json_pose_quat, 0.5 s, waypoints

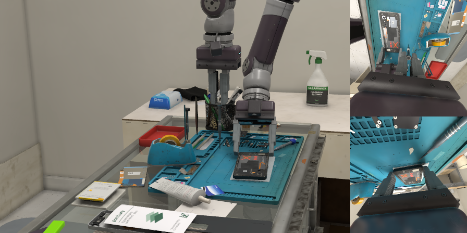R 402 74 25, -8 60 -80, -99 -14 0, 74. L 472 131 165, 0 -1 -100, 100 1 0, 14. Base. Camera 121 1414 486, 33 -91 -26, -94 -33 -3
{"right": {"position": [0.402, 0.074, 0.025], "rotation": [0.209, -0.716, 0.621, 0.239], "gripper": 0.074}, "left": {"position": [0.472, 0.131, 0.165], "rotation": [0.003, 0.702, 0.712, 0.000], "gripper": 0.014}, "base": [0.000, 0.000, 0.000]}

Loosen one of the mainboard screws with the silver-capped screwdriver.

{"right": {"gripper": 0.068}, "left": {"position": [0.431, 0.168, 0.158], "rotation": [0.002, 0.953, 0.301, -0.002], "gripper": 0.000}}
